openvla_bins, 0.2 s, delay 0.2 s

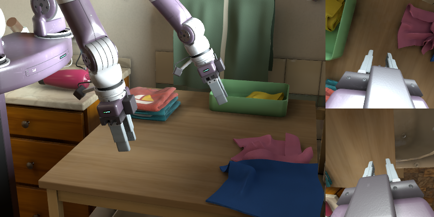R -87 77 1134, 22 87 45, -24 49 -84, 35. L 180 -34 1452, 44 86 25, -14 34 -93, 39. Base. Camera 1383, -1 -94 -34

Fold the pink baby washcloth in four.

150 126 135 123 125 117 95 131 133 120 129 142 129 106 128 128 128
